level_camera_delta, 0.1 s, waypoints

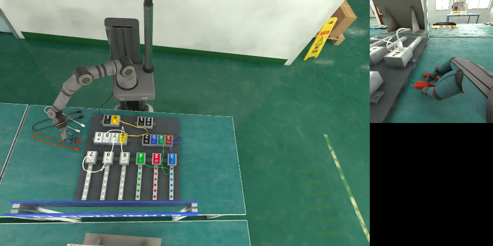R -510 1350 526, 71 69 -15, -20 -1 -98, 1, tips 11 30 104, 17 49 106, 6 37 58. Base. Camera 1366, 13 88 46, 99 -15 0

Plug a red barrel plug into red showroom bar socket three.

R492402502491502499499t504507498i497492497m500500497 B500500500
